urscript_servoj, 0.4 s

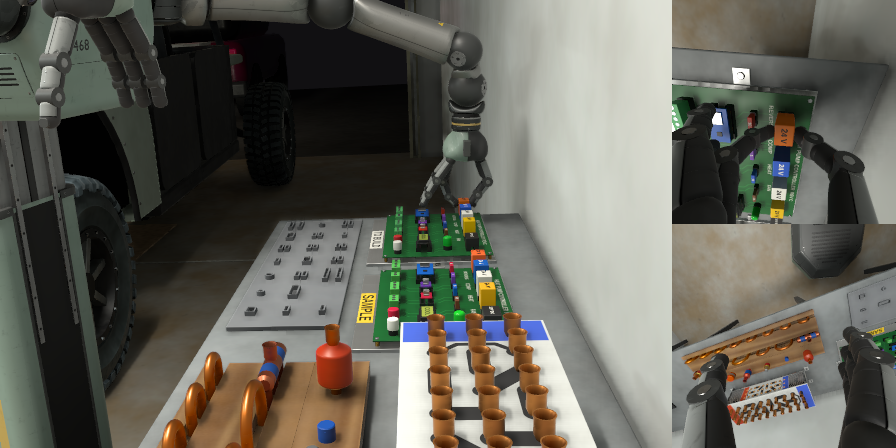R joints 161 58 -143 124 -84 32 51, 404 -358 375, 0 0 -100, 0 100 0, 126, tips 0 -75 145, 23 74 147, 0 74 147, -23 74 147. L joints 86 43 -121 45 -66 23 -68, 593 520 56, -4 -3 -100, 96 27 -4, 18, tips 0 19 144, 23 -82 143, 0 -17 147, -23 -84 143. Torso joints 758. Base. Camera 928 -999 448, -37 89 -27, 93 37 -6
servoj([2.8047, 1.0194, -2.4876, 2.1600, -1.4687, 0.5645, 0.8896]) # right
rq_move(0) # right
set_thumb([0.000, -0.075, 0.145]) # right
set_index([0.023, 0.074, 0.147]) # right
set_middle([0.000, 0.074, 0.147]) # right
set_ring([-0.023, 0.074, 0.147]) # right
servoj([1.5056, 0.7563, -2.1048, 0.7770, -1.1437, 0.3934, -1.1868]) # left
rq_move(219) # left
set_thumb([0.000, 0.019, 0.144]) # left
set_index([0.023, -0.082, 0.143]) # left
set_middle([0.000, -0.017, 0.147]) # left
set_ring([-0.023, -0.084, 0.143]) # left
set_torso([0.758])
set_base([0.000, 0.000, 0.0000])

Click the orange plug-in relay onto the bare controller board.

servoj([2.8055, 1.0209, -2.4880, 2.1615, -1.4691, 0.5640, 0.8901]) # right
servoj([1.6156, 0.8416, -2.0763, 0.9385, -1.2308, 0.3273, -1.1599]) # left
rq_move(206) # left
set_thumb([0.000, 0.022, 0.145]) # left
set_index([0.023, -0.086, 0.142]) # left
set_middle([0.000, -0.022, 0.147]) # left
set_ring([-0.023, -0.086, 0.142]) # left
set_base([0.000, 0.000, -0.0001])
